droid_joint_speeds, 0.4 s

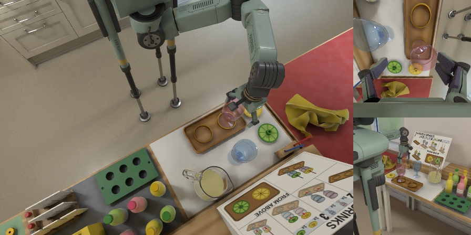R joints -74 104 76 103 73 99 54, 669 167 203, 0 0 -100, -100 -7 0, 110. Torso joints 604. Base. Camera 841 -172 905, -34 15 -93, 44 90 -1

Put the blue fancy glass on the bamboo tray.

[0.59, 0.02, 0.19, -0.68, 0.11, -0.01, 0.09, 0.08, 0.000, 0.000, 0.000, 0.000]
